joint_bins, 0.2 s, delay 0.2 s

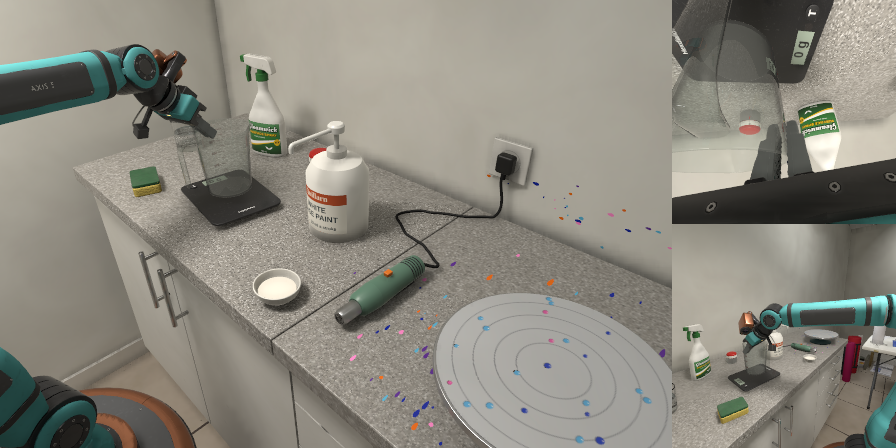R joints -19 -20 116 -13 45 14, 577 143 163, 65 6 -76, -17 98 -7, 8. Camera 81 -810 575, 57 62 -54, 72 -69 -2

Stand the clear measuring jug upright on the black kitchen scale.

128 128 131 127 126 129 16
